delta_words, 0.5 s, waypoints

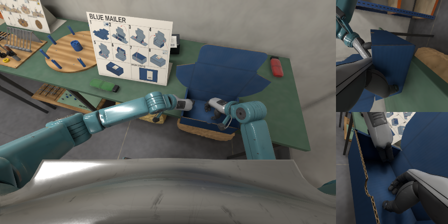R 212 551 272, 0 100 0, -38 0 93, 30, tips 15 25 124, 21 70 125, 5 69 125. L 85 535 332, 16 72 68, -98 1 21, 7, tips 13 -37 124, 21 -59 124, 4 -59 124. Base. Head 0 63. Camera 1368, 0 89 46, 100 0 0

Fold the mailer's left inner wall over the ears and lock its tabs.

R right 2 down 12 near 4 tipnear 2 tipright 1 close 2t499500501i500495499m500500500 L up 45 away 6 tipaway 1 cw 1 open 17t501512500i500489500m500489500 B500500500 E500500
